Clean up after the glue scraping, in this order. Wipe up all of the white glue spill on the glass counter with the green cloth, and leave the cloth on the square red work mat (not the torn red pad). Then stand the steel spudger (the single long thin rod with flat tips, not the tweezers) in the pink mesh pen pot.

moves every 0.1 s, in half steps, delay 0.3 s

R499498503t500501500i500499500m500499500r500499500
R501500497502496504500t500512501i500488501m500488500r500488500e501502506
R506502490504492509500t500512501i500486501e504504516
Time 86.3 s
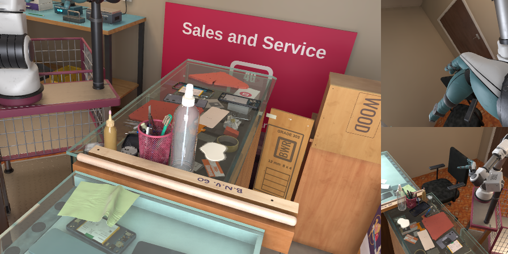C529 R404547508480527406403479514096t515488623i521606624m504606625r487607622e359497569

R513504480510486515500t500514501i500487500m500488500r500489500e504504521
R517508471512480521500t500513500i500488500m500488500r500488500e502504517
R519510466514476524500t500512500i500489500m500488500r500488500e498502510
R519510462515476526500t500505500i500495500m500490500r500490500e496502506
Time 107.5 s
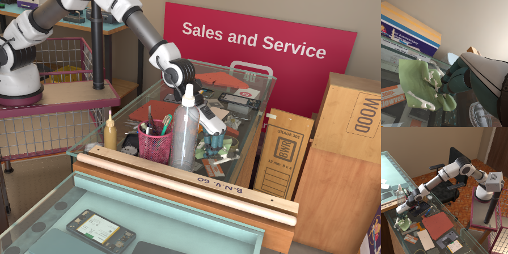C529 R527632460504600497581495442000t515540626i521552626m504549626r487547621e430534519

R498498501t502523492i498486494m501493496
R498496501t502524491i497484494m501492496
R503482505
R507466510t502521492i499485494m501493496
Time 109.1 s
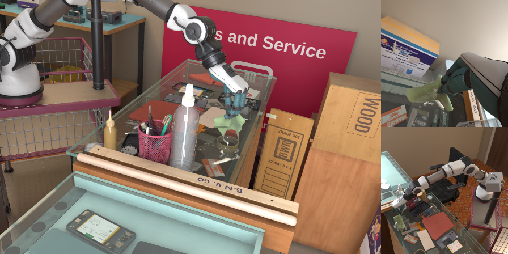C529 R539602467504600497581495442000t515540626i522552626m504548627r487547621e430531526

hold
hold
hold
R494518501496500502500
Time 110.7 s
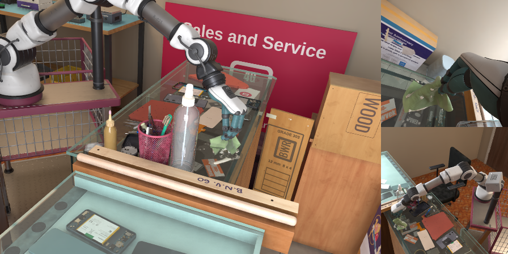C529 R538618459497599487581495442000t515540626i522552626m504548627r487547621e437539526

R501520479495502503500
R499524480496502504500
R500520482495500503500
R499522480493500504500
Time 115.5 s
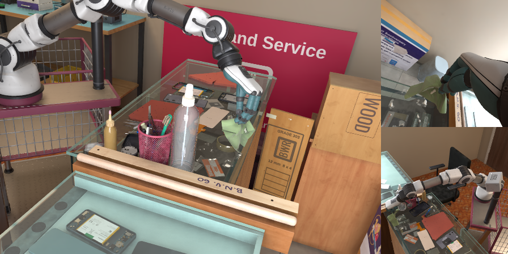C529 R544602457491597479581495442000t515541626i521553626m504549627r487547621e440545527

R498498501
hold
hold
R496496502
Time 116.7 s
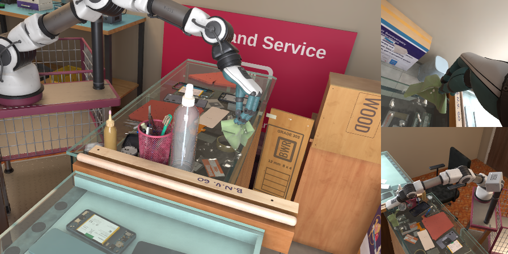C529 R543604458491598480581495442000t515541626i521553626m504549627r487547621e440543528

R469532536
R482536513502500499500
R493536495
R498536487
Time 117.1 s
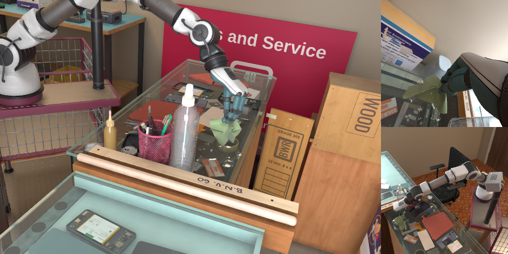C529 R536609468494598482581494442000t515541626i521553626m504549627r487547621e435534536

R501534484
R501536484
R502536486
R502534486
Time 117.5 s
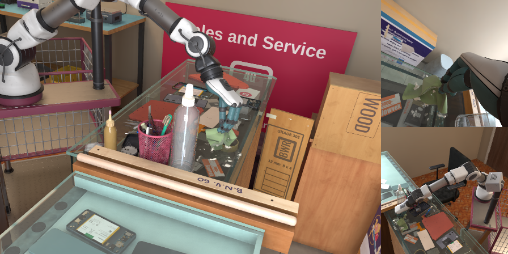C529 R536617466494598483581495442000t515541626i521553626m504549627r487547621e436536535

R500532487
R499532485
R498528487
R500524491
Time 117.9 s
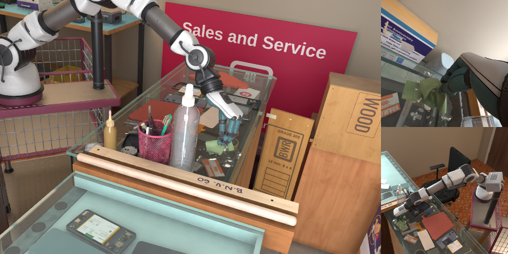C529 R536625462494598483581495442000t515541626i521553626m504549627r487547621e439541532

R507516501
R513510507
R501502515
R481500516
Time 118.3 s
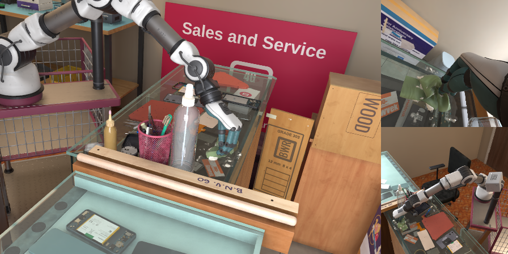C529 R537631461494598483581495442000t515541626i521553626m504549627r487547621e441544530

R469498509t501516495i499488496m500495497
R465498497t501515495i499489496
R482498487
R503498483
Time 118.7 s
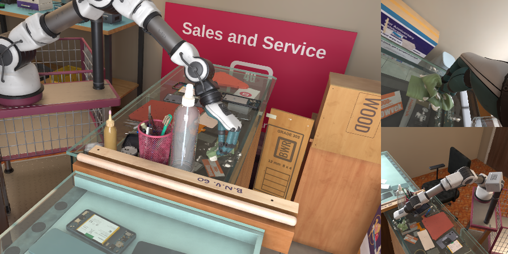C529 R535632463494598483581494442000t515541626i522553626m504549627r487547621e440542533

R521498492t501517495i498490496
R527498505t501516495i498491497
R513498518t501518495i498490497m501496498
R493498521t502519494i499489496m501495498
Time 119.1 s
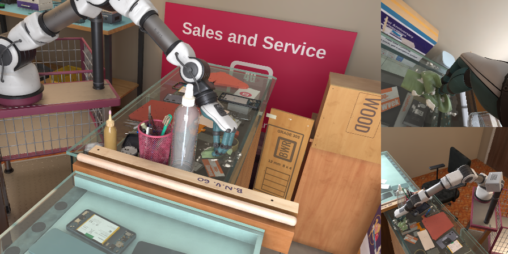C529 R535632460494598483581495442000t515539626i522551626m503548626r487547621e440543530

R476498514t501517495i499489496m501496498
R468498503t501515495i499489496
R476498487t501518494i498488495m501495497
R495498480t501516495i498490496
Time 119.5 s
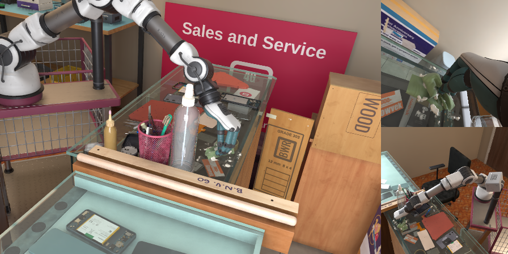C529 R535632463494598483581495442000t515541626i522552626m503548626r487547621e440542533

R515498486t501518494i498489496
R526498503t501520494i498489496
R517498516t501518494
R502496521t501520493m501495497
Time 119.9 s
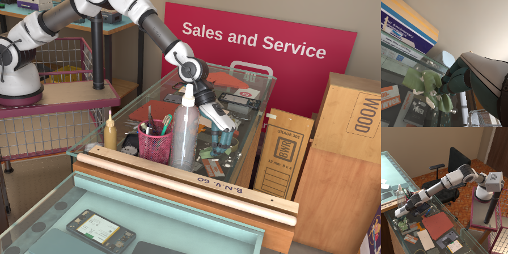C529 R533632460494598483581495442000t515540626i522551626m503548626r487547621e440542531

R488488512498500501500t502521493i498487495m501494497
R482476500496500502500t502520493i499488495
R486462485494500505500t501515495i499490496m501496498
R495454476490500507500
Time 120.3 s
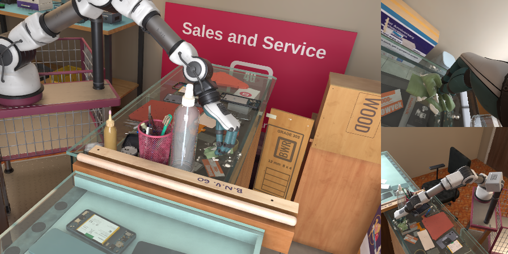C529 R535631463494598482581495442000t515540626i521552626m503548626r487547621e440542533

R501456466488500508500t501515496
R504468458488500508500
R506490453488502508500
R505508451488502508500
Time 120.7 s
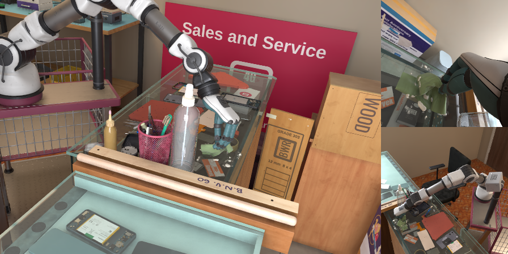C529 R533623458489597476581495442000t515540626i521552626m504549626r487547621e439541533

R505518457491500504500
R504522462495500503500
R502522472496500502500
R502522481
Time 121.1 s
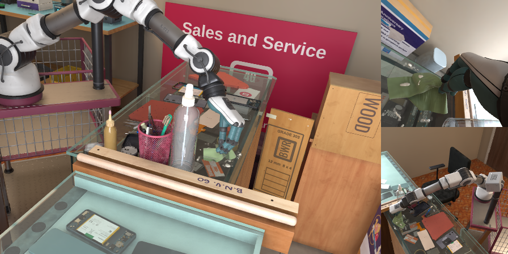C529 R535624448484594470581495442000t515541626i521553626m504549626r487547621e443548529

R501524484
R500522487
R499514494
hold
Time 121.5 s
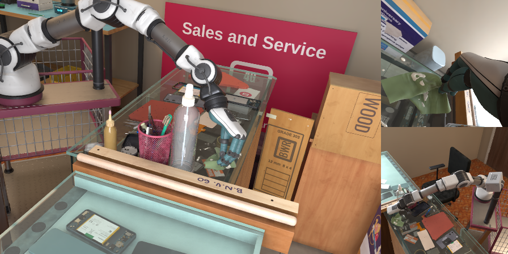C529 R535630443483593468581495442000t515541626i521553626m504549626r487547621e445553526

R498498501t501515495
Rt501517494i499488495m500494497
Rt501519494i499487495
Rt501517495i499488496
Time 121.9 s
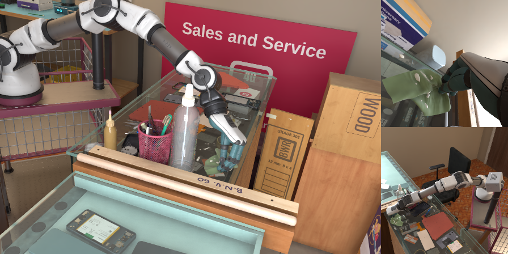C529 R535632442483593468581495442000t515541626i521553626m504549626r487547621e445554525

Rt501518494
Rt501520493i498487495
R502498508t501518494
R505498515t501520493i498487495
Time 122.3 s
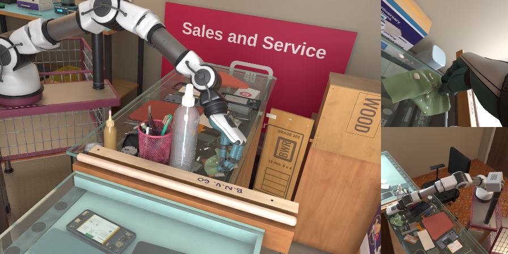C529 R535632441483593468581495442000t515541626i522552626m503548626r487547621e445554525

R508498521t502522492i498486494m502494497
R509498522502500499500t502524492i497485494
R509500522504500498500t502524491i497485494m501493497
R509500522503500496500
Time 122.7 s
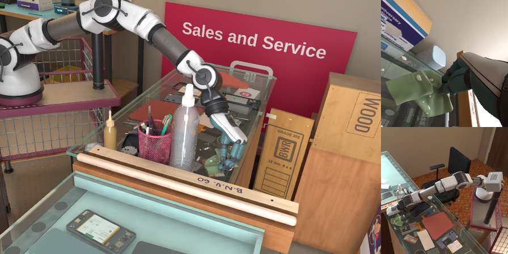C529 R537632444483593468581495442000t515541626i523552626m503548626r487547621e446555526

R504498522504500496500t502519494i500487495m501494497
R496498520506500495500t501521493i498487495
R487498511507500496500t501523492i498486495
R482498500507498496500t502525491i498485494m500493496
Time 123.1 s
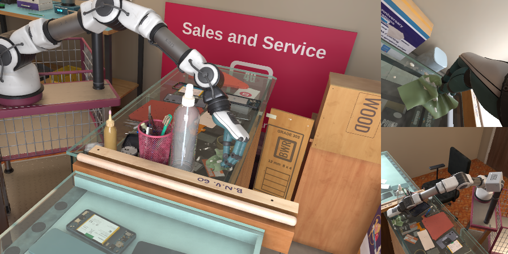C529 R539632448485594470581494442000t515540626i522552626m503548626r487547621e446554528

R489498492506498495500
R501500488506500495500
R511500495505500497500t501521493i495489496m501494497
R515498504505500497500t501523492i494488495
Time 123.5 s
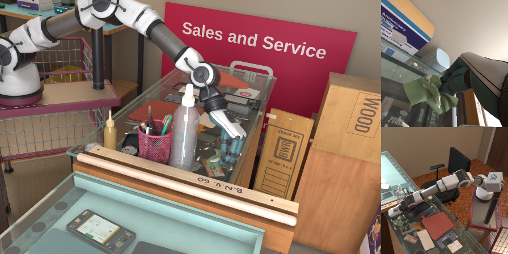C529 R537632449489596475582494442000t516541626i525550626m503548626r487547621e444550526

R512498512504500496500t502524491
R507498519506500495500
R499496521506500495500t503522492
R489496519507500496500t503523491m502493496
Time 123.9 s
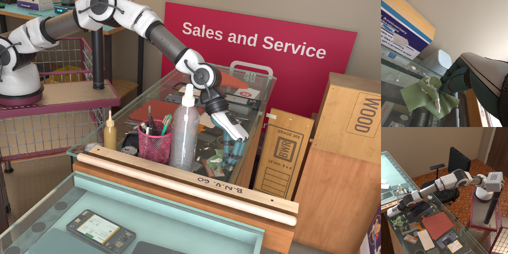C529 R540632449491597479581495442000t514542626i522550626m503548626r487547621e444552523

R482498513505498497500t502518494i498489496m502495497
R479498504504498496500t502514496i498492497m501496498
R483498493504500496500
R494498483
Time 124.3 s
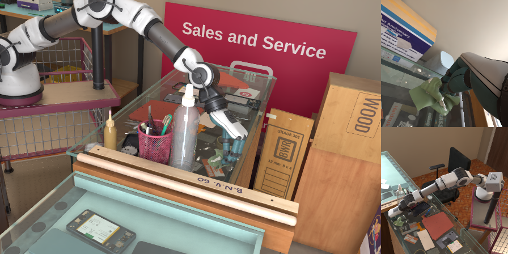C529 R538632452494598483581495442000t514542626i522550626m504549626r487547621e442548523

R506498486502500499500t502516495i499490496
R515498495t503518494i499489496m501494497
R517498507t503520494i498488496
R513498518t503522492i498488495m502493496
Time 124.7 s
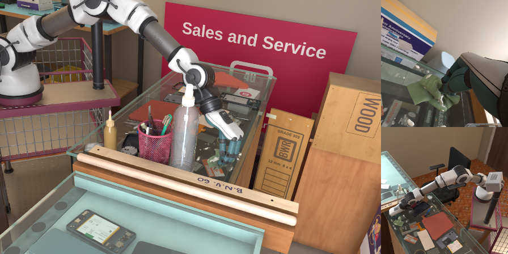C529 R537632450496599485581495442000t513541626i522551626m503549626r487547621e440547520

R502498521t503523491i498486494e507500519
R490498521t503523491
R482498513
R477498503m500491496
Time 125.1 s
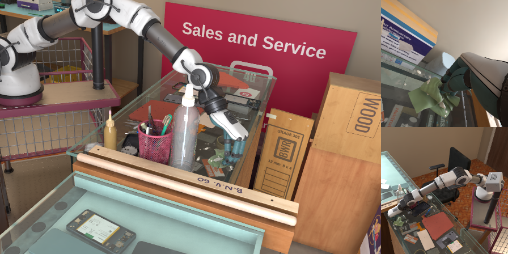C529 R540632452496599486581495442000t515542626i524551626m504550627r487547621e442549522

R480498492t502520493i494489495m500492496
R490498485t502522492i494488495m500491496
R503498483t502520493i495488495m501492496
R513498491t503518494i498488496
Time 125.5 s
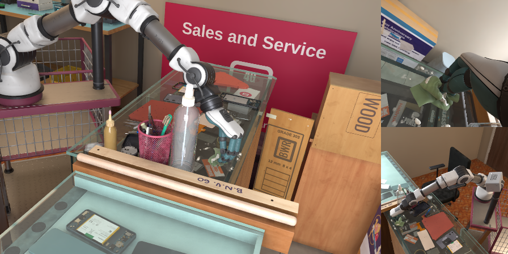C529 R537632453496599485581495442000t514542626i525550626m504550627r487547621e440546523

R518498505t502513496i499491496m502494497
R516498514
R508498521t502514496
R497498521t502517495i498490497
